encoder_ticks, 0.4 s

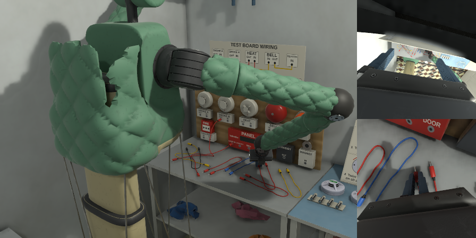R joints 69 47 -117 105 20 -30 64, 695 -176 16, 46 36 -82, 62 -79 0, 11. L joints 126 18 -108 68 123 -97 47, 882 34 812, 0 0 -100, 0 -100 0, 110. Torso joints 922. Camera -861 -1030 921, 70 63 -34, 65 -76 -6
2830,2582,718,3241,2278,1702,2771,11,3476,2252,814,2824,3447,946,2580,110,922

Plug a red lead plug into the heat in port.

2838,2614,736,3339,2265,1604,2817,0,3477,2253,815,2826,3448,946,2581,110,922
